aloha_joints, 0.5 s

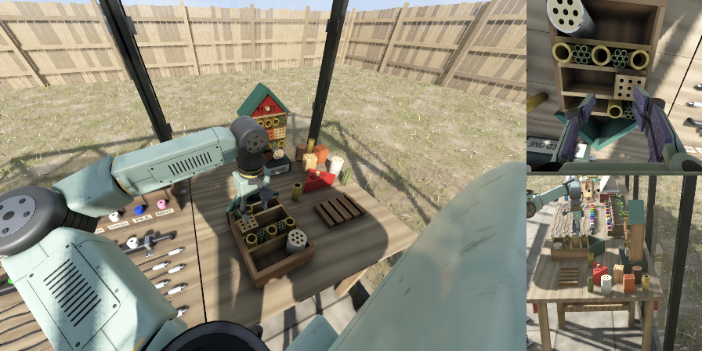R joints -27 102 73 125 70 96 84, 515 -230 137, 0 -1 -100, 9 100 -1, 60. Torso joints 584. Base. Camera 224 -50 562, 61 -45 -65, -59 -80 0
[-0.470, 1.786, 1.268, 2.184, 1.218, 1.676, 1.469, 0.50, 0.584, 0.000, 0.000, 0.000]

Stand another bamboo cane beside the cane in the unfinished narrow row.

[-0.094, 1.893, 1.440, 1.826, 1.227, 1.606, 0.985, 0.39, 0.584, 0.000, 0.000, 0.000]
